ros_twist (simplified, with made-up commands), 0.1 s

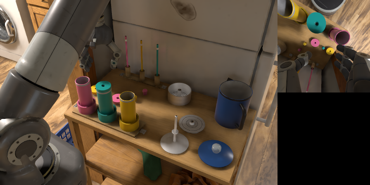R 571 266 209, 1 4 -100, -51 86 3, 77, tips 0 -51 176, 30 49 178, 0 49 178, -30 49 178. Base. Camera -95 -447 823, 61 48 -62, 60 -80 -3

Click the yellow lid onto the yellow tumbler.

twist: {linear: {x: 0.056, y: 0.123, z: -0.051}, angular: {x: 0.08, y: -0.14, z: 0.70}}
gripper: {position: 0.076}
thumb: {thumb_x: 0.000, thumb_y: 0.000, thumb_z: 0.000}
index: {index_x: 0.000, index_y: 0.000, index_z: 0.000}
middle: {middle_x: 0.000, middle_y: 0.000, middle_z: 0.000}
ring: {ring_x: 0.000, ring_y: 0.000, ring_z: 0.000}
cmd_vel: {linear: {x: 0.000, y: 0.000}, angular: {z: 0.00}}
